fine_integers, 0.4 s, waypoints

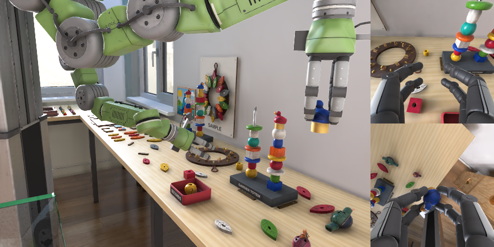R 602 -450 1109, 0 0 -100, -51 -86 0, 17, tips 18 -15 144, 18 18 145, -18 13 144, -18 -17 145. L 501 60 881, 80 33 -50, 38 -93 0, 40, tips 18 29 146, 18 -26 146, -18 -27 146, -18 27 146. Base. Camera 325 -881 1191, 10 97 -22, 99 -11 1
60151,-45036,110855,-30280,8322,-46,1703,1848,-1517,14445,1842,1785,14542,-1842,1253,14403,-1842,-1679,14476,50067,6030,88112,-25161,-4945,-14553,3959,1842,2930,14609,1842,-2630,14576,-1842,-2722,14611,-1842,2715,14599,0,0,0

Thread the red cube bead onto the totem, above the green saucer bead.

60165,-45039,110837,-30279,8322,-49,157,1874,-896,14163,1942,85,13842,-1742,653,14203,-1742,-179,13876,45327,8745,83312,-25349,-4551,-14662,4608,1842,3130,14709,1842,-3085,14605,-1842,-3007,14652,-1842,2994,14639,-13,-14,0
